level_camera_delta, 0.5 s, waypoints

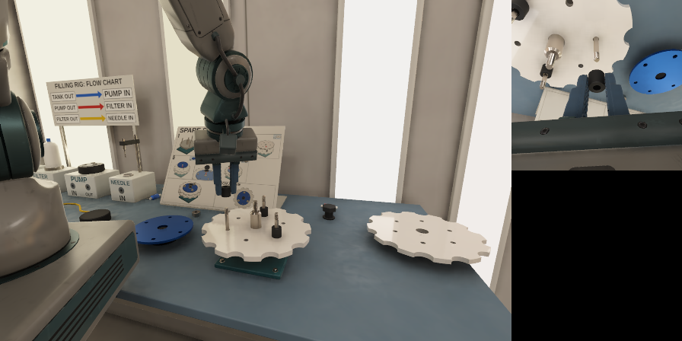R -65 148 492, -8 93 35, -97 1 -24, 19. Base. Camera 1172, -1 23 97, 100 2 0

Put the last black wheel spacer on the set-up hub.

R498501498500501501481 B500500500
